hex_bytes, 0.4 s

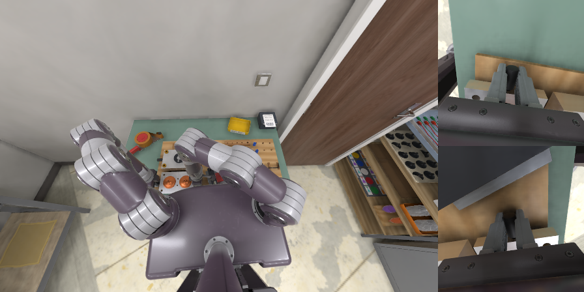R -117 888 246, 0 100 0, 3 0 -100, 18. L -380 885 238, -1 100 0, -3 0 100, 18. Base. Camera 917, 0 87 49, 100 0 0

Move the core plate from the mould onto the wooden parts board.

7FA7FA8167F080481884F80380D7D97F481080F7F7800800800
